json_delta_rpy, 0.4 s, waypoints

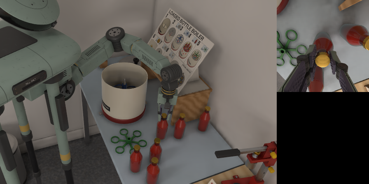R 492 -402 896, 0 0 -100, 51 -86 -1, 26. Base. Camera -390 -830 1810, 65 43 -63, 59 -81 6

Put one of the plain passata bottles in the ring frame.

{"arm": {"position": {"x": 32.1, "y": 58.0, "z": 150.1}, "rotation": {"roll": -0.3, "pitch": -0.1, "yaw": 16.2}, "grip": 0.14}, "base": {"forward": -0.1, "left": -0.1, "turn_left": 0.0}}
